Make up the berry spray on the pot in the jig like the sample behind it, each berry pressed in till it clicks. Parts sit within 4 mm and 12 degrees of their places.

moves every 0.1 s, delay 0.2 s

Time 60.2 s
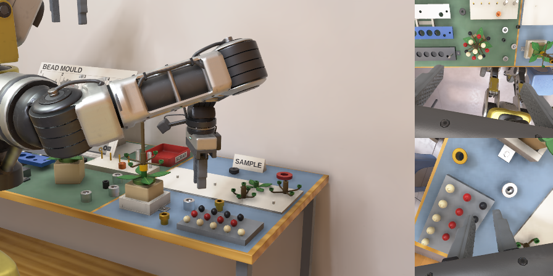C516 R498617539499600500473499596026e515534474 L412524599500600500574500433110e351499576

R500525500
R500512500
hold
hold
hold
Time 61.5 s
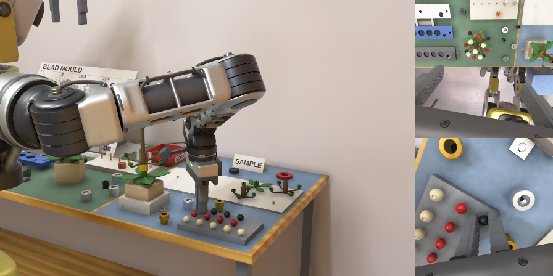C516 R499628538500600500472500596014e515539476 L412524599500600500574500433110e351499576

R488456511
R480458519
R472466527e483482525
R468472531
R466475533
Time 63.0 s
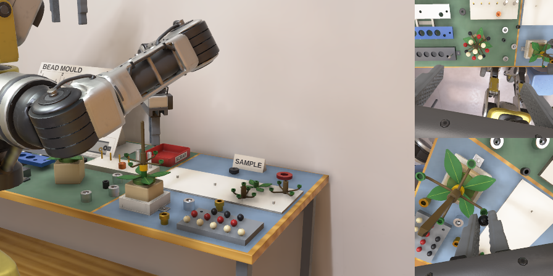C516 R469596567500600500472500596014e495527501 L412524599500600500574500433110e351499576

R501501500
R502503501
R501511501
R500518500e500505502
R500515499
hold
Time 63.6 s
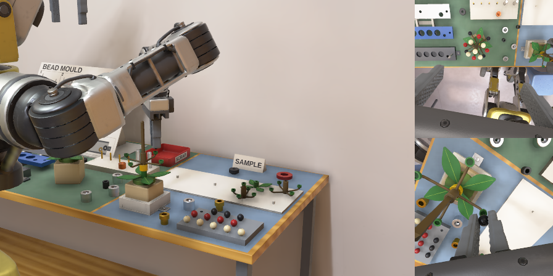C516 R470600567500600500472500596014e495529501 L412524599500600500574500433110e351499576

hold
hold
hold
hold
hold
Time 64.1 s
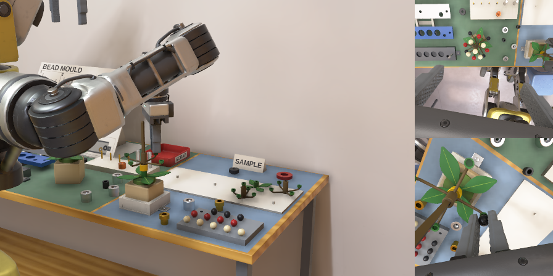C516 R470600567500600500472500596014e495529501 L412524599500600500574500433110e351499576

hold
R500508500
R501513500
R500516500
R500519499
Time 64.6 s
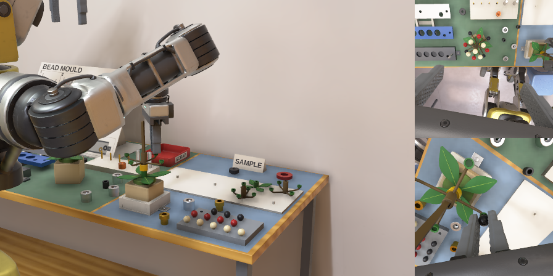C516 R470601567500600501472499596014e495529502 L412524599500600500574500433110e351499576

R500518498499500500500
hold
R499509496
R499501496
R500493497
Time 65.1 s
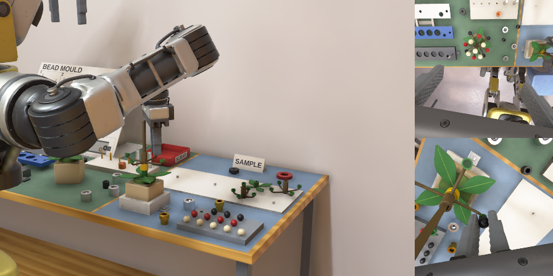C516 R470602568500600501472499596014e495530502 L412524599500600500574500433110e351499576

R500488499
R500489500
R500494500
hold
hold
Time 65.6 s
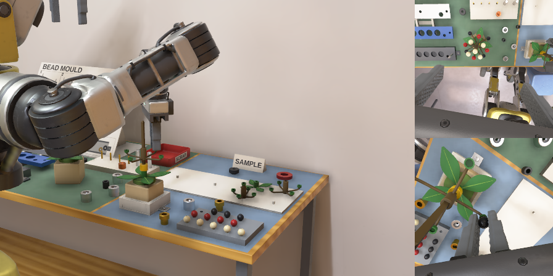C516 R470599567500600500472500596014e495528501 L412524599500600500574500433110e351499576

hold
R500506500
R500511500500500500512
R500511499
hold
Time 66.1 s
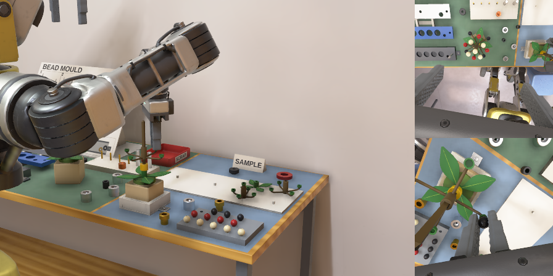C516 R470600567500600501472499596025e495529501 L412523599500600500574500433110e351499576

hold
R500497499
R500485500
R502474498
R513481488
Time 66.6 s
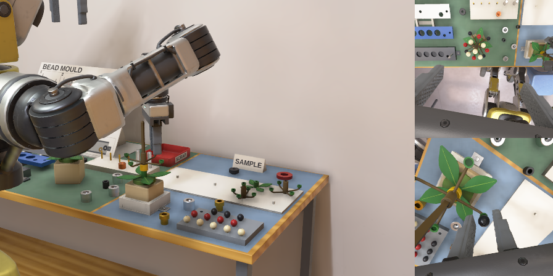C516 R470599567500600500472500596026e495528501 L412524599500600500574500433110e351499576

R525498478e518493477
R533512472
R533519470
R534522470
R534523470
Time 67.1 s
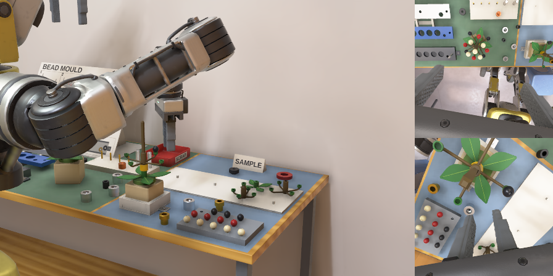C516 R482599556500600501472499596026e504526489 L412524599500600500574500433110e351499576

R534523470
R533523471e516509472
R532525471e513509475
R530528474
R521534482
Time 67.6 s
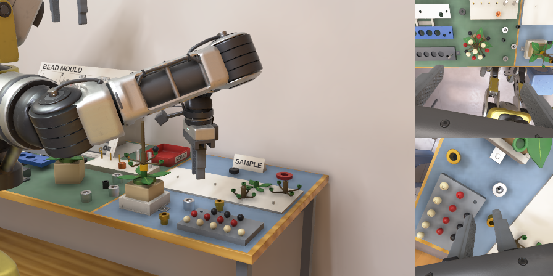C516 R500611540500600501472499596026e514532473 L412524599500600500574500433110e351499576

R511537490
R504532496
R501522499
R500511501
hold
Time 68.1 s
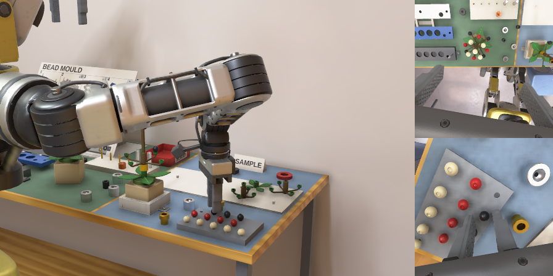C516 R506628534500600500472500596026e517540471 L412524599500600500574500433110e351499576

hold
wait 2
R500500500500500500487
hold
hold
R500500500500500500497
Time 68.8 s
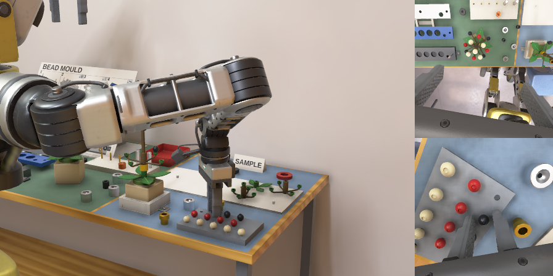C516 R506628535500600500472500596014e517541471 L412524599500600500574500433110e351499576

R499491500500501500500
R498475501500502500500
R492465504500506500500
R482465508500512500500e493478506
R475470511499517500500
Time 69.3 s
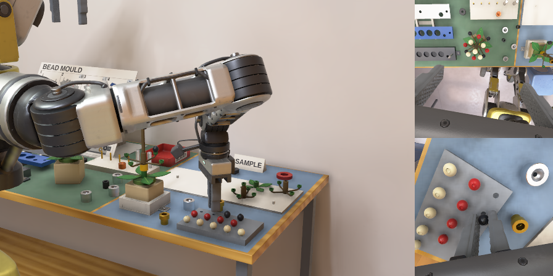C516 R505620535500600501476499597014e516536470 L412524599500600500574500433110e351499576

R474474512499518500500
R474476512500519501500
R473477512500519500500
R473478512500519500500
R473477512500519500500
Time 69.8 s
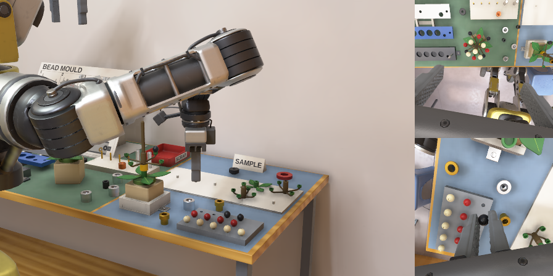C516 R493606541500600500506500600014e511527476 L412524599500600500574500433110e351499576

R474477512500519500500
R474477512500519500500
R477485511500516501493e486486512
R482498509501512501500e489493512
R490506505500508500500
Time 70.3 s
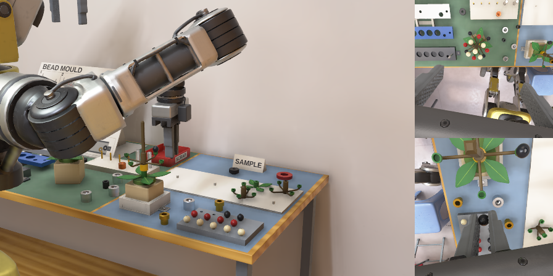C516 R477594548500600500542500591014e504519484 L412524599500600500574500433110e351499576

R496505501
hold
R500500500
hold
hold
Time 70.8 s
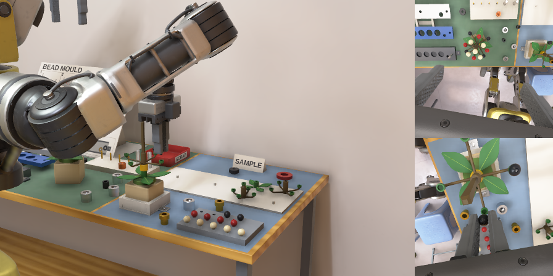C516 R475596549500600500549500587014e502519486 L412524599500600500574500433110e351499576

hold
R501502501
R501511501
R501519500
R500514499
R500505500
hold
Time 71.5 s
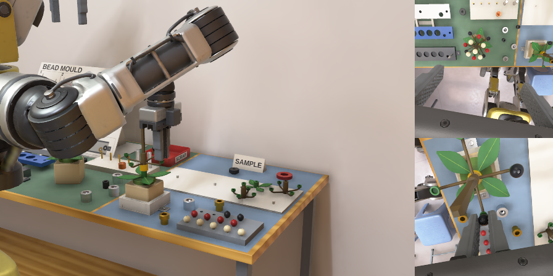C516 R475601549500600500549500587014e503521487 L412524599500600500574500433110e351499576

hold
hold
R500506499
R500510499
R500514499
R500517499
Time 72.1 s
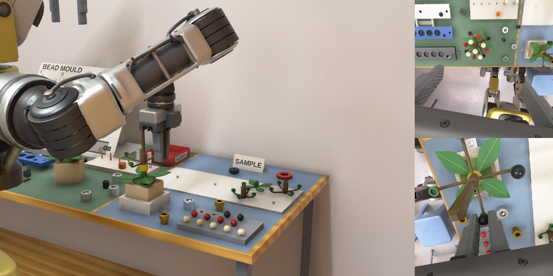C516 R475601550500600500549500587014e503522488 L412524599500600500574500433110e351499576

R500516500
R500513500
R500507499
R500500499
R500493499
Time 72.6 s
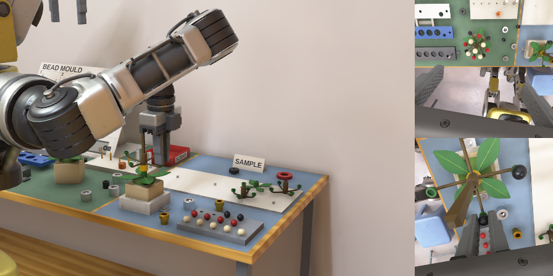C516 R475602550501600501549499587014e503522488 L412524598500600500574500433110e351499576

R499489500
R500490500
R500495500
hold
hold
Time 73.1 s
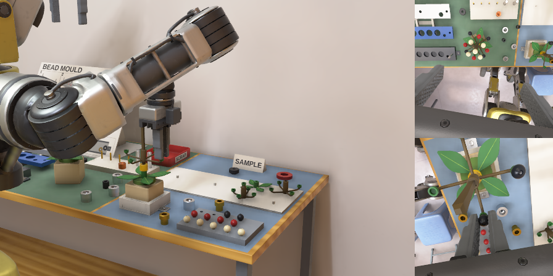C516 R475598549500600500548500587014e503521487 L412524599500600500574500433110e351499576

hold
R500503500
R500507500500500500512
hold
hold
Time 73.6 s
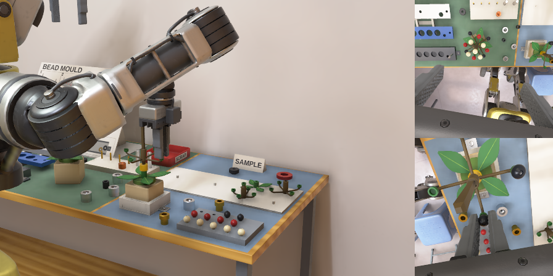C516 R475599549500600500549500587019e503521487 L412524599500600500574500433110e351499576

R500500500
R500497500
R502483499501501500500
R505472498501503500500
R516484492500509500500e503489485
R527505487499516500500
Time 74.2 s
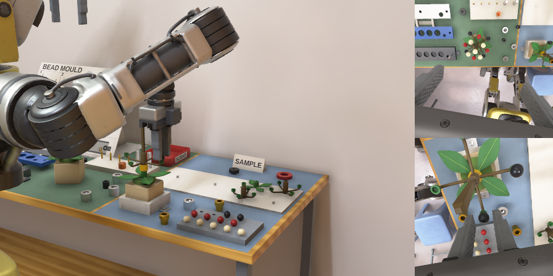C516 R476595549500600500549499587026e503519485 L412524599500600500574500433110e351499576

R532518484500519500500
R533521484500519500500
R533521484500519500500
R533521485500519500500
R533521484500519500500
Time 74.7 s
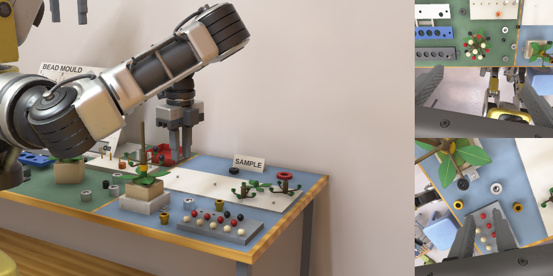C516 R490600542500600500573500568026e509521475 L412524599500600500574500433110e351499576

R533521484500519500500e513517482
R533522484500519500500e514522481
R532524485500518500500e513525483
R525533488500514499500e510525491
R515541492500509499500e507526499
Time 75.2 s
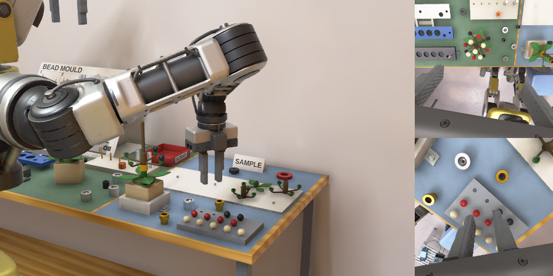C516 R508611533500600500592500538026e516531466 L412524599500600500574500433110e351499576

R507536497500504500500e505525502
R502525499e503519502
R500512501e501509502
Re500503502
R500500500
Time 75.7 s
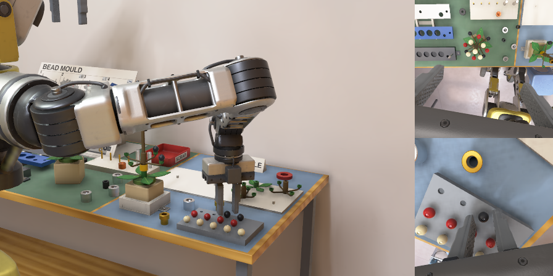C516 R514628530500600500596500527026e518541466 L412524599500600500574500433110e351499576

hold
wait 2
R499500500500500500487
hold
hold
R500500500500500500497
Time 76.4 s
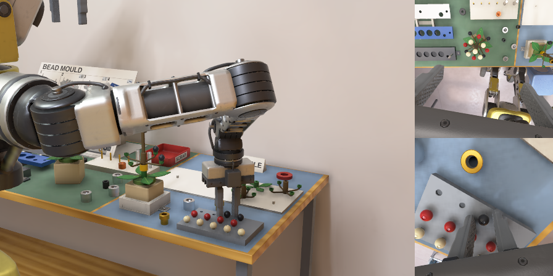C516 R514628530500600500596500528014e518541466 L412524599500600500574500433110e351499576

R499491501
R497475501
R486465504500502500500
R471466507500504500500
R459471510500506500500
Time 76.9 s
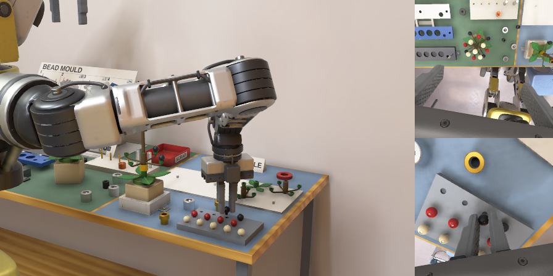C516 R512622531500600500596500527014e518537464 L412524599500600500574500433110e351499576

R454474511500506500500
R452476511499506500500
R451477511499506500500e486480523
R452477512500507500500e484480524
R452477512500507500500e482482524
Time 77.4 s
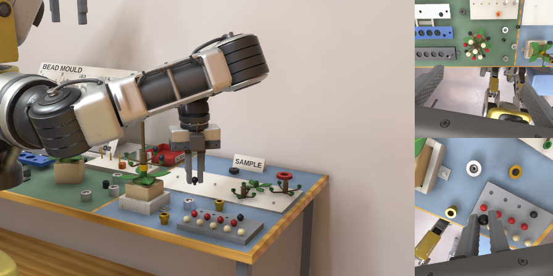C516 R490607536500600500599500517014e512527474 L412524599500600500574500433110e351499576

R452477511500506501500e480483524
R452477511500506501500
R458484510500506500493
R469498508500504500500
R481506505500502501500
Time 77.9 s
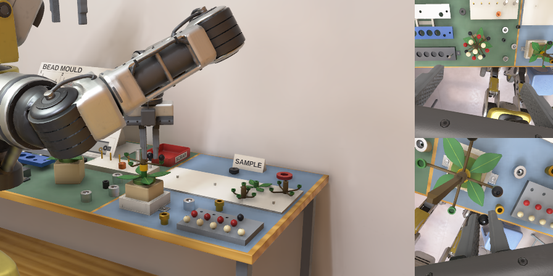C516 R462594543501600500600499504014e502518487 L412524599500600500574500433110e351499576

hold
R499501500
hold
R500500500
hold
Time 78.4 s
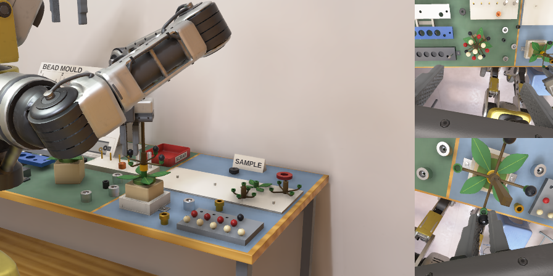C516 R457595544500600500600500502014e500519490 L412524599500600500574500433110e351499576

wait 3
R500509500
R500518500
R500515499
hold
hold
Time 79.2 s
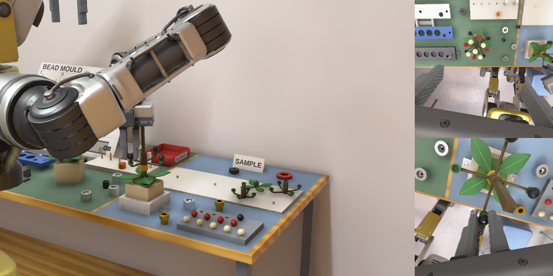C516 R457600544500600500600500502014e500521491 L412524599500600500574500433110e351499576

hold
R500501500
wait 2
R500506500
R500510500
R500513500
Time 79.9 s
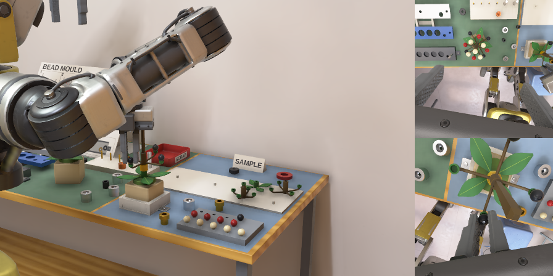C516 R457601544500600500600500502014e500521491 L412524599500600500574500433110e351499576

R501516499
R501516499
R501512500
R501504500
R501497500
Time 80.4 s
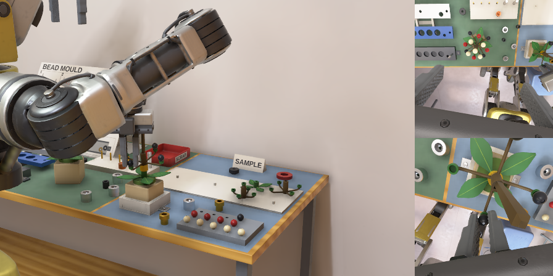C516 R457602544500600500600500502014e500522492 L412524598500600500574500433110e351499576

R501492500
R501488500
R500489500
hold
hold
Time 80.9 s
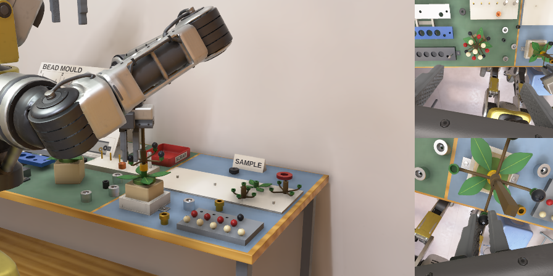C516 R457598544500600499600500502014e500520491 L412524599500600500574500433110e351499576

hold
hold
R500504500
R500507500501500499512
R500506500
R500504500500500500500
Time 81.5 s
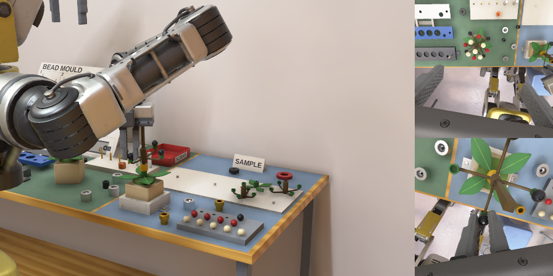C516 R457598544500600500600500502014e500520491 L412524599500600500574500433110e351499576

hold
R500497500
R501484500500501500500
R505473499500502500500
R521482495500507500500e508490481
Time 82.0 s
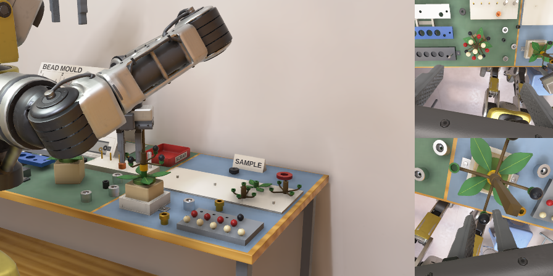C516 R457599544500600500600500502026e500520490 L412524599500600500574500433110e351499576

R539501490500513500500
R547513487500517500500
R548518486499517500500
R547519487499517500500
R548519488500517500500
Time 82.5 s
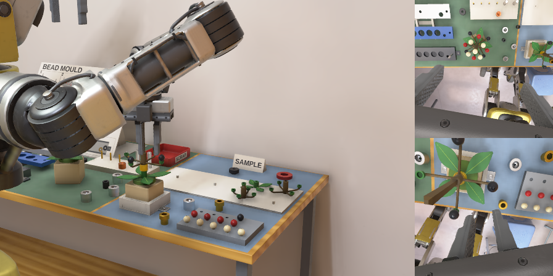C516 R473596539500600500598500481026e508520478 L413524599500600500574500433110e351499576

R548518487500517500500
R547519487500516500500e511510478
R547519487500516499500
R547518488500516499500
R547520488500517500500e510521483
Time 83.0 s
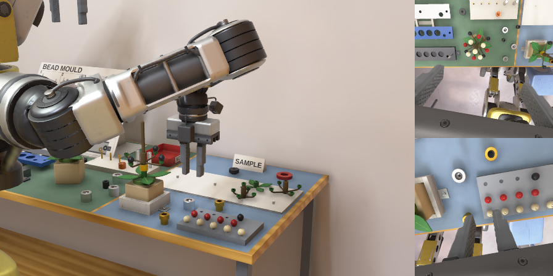C516 R501607532500600500586500450026e515527465 L412524599500600500574500433110e351499576

R544523488500516500500e509523486
R531531491500511499500e506521495
R518537495500506499500e504520502
R507534498e504522503
R502524500e503519501
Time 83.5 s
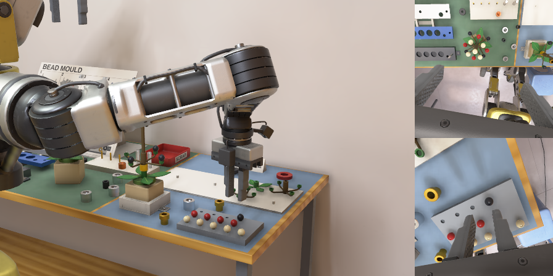C516 R521622526500600500572500431026e519538461 L412524599500600500574500433110e351499576

R500512501e501510501
Re500503501
hold
hold
hold
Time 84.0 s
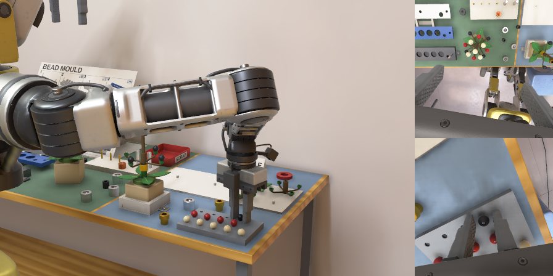C516 R521629526500600500572500431026e519543461 L412524599500600500574500433110e351499576

hold
R500500500500500500487
hold
hold
R500500500500500500497
R498491499
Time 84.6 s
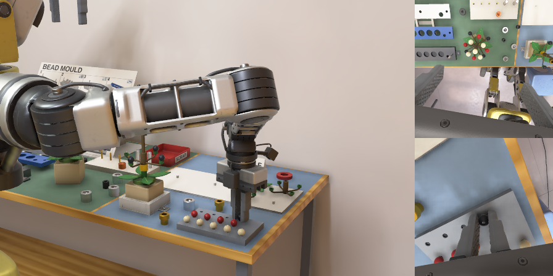C516 R521628526500600500572500431014e519543461 L412524599500600500574500433110e351499576

R495474498500501500500
R483465496500503500500
R467469492500505500500
R455476490500507500500
R450480489500508500500
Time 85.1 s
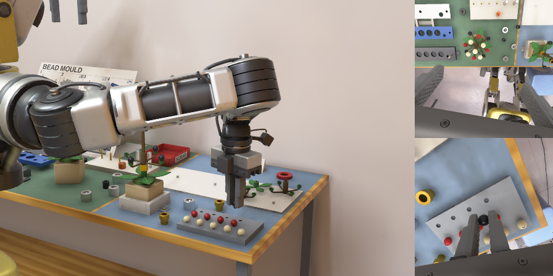C516 R513617524500600500569500428014e519537457 L412524599500600500574500433110e351499576

R447482489500508500500
R447482491499508501500e495483507
R448481497499509501500e492481517
R448479506500509501500e489480526
R451479515500510501500
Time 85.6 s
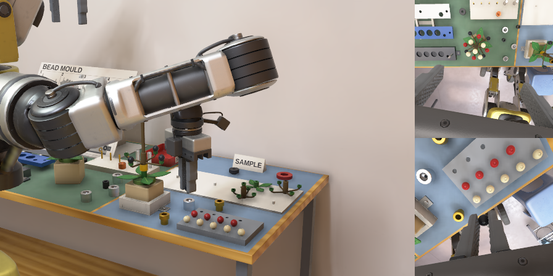C516 R483605520500600500556500417014e516528459 L412524599500600500574500433110e351499576

R456478525500510500500
R462479534500510500500
R468480541500509501500
R474481545500508501500
R477482548500508501500
